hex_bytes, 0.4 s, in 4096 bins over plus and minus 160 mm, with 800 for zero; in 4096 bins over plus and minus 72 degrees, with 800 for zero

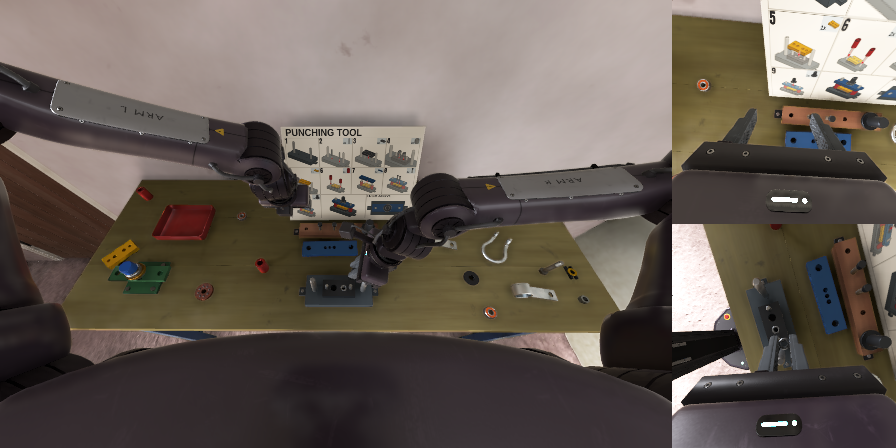R 46 519 201, -36 93 8, 21 0 98, 15. L -120 498 382, 0 91 42, 100 1 -1, 77. Base. Head 0 57. Camera 652, 0 84 54, 100 0 0

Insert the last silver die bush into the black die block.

96D6F0A3C8648036EFFFB8007F68028008008004C7800800800800800
